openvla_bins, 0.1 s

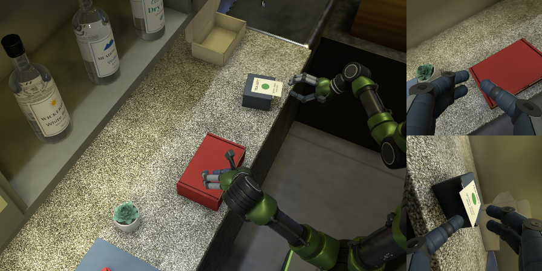R 342 -182 1587, -94 -9 32, -15 -75 -64, 31, tips 0 -24 145, 12 25 146, -12 24 146. L 27 114 1207, -55 -4 83, 81 -26 53, 15, tips 0 17 146, 12 -15 146, -12 -16 146. Base. Camera 1287, 0 -58 -82

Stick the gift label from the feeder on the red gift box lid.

125 129 131 138 128 123 56 128 128 128 128 129 129 128 128 128 128 128 128 128 128 128 30 128 128 128 128 128 128 128 128 128 128 128 128
